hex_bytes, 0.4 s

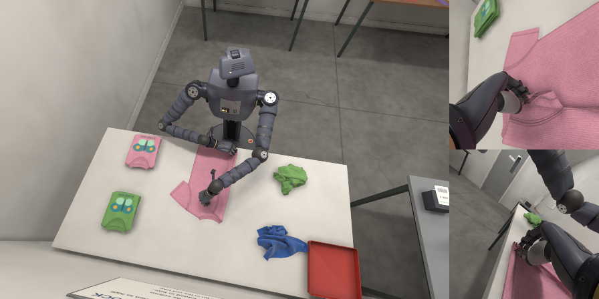R 64 1274 577, 49 87 -9, 85 -50 -15, 1, tips 16 40 123, 21 56 125, 4 56 125, -12 51 122, -28 53 109. L -89 1273 255, 26 96 -10, 96 -24 14, 0, tips 15 -52 119, 24 -57 126, 4 -56 125, -12 -50 122, -28 -52 109. Base. Camera 1298, 0 91 42, 100 -1 0

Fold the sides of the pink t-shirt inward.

8048177F9800800800FFF8008008008008008008008008008008008008008008007D187C7A483481F7FFFFF800800800800800800800800800800800800800800800800800800
